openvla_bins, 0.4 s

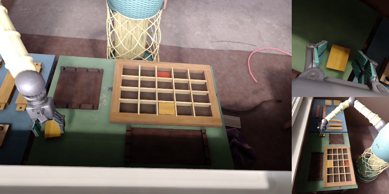R -392 130 783, -4 76 65, -98 10 -18, 83. Camera 836, 10 -50 -86

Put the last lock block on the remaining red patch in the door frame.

126 134 138 131 128 128 165
